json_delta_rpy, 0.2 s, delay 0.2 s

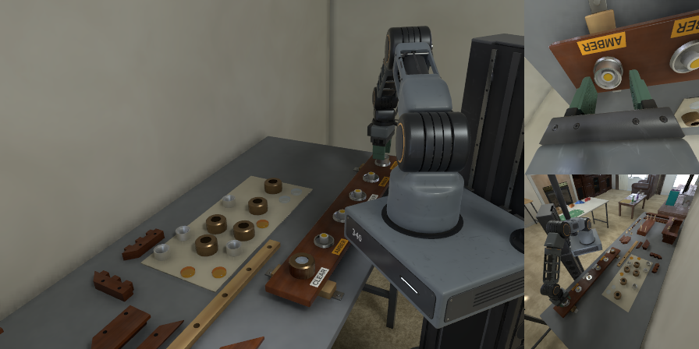R -200 -497 883, 0 1 -100, 78 62 0, 53. Base. Camera 602 584 1474, -29 -85 -45, -93 36 -6

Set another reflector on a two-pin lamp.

{"arm": {"position": {"x": 52.7, "y": -3.8, "z": 1.8}}}
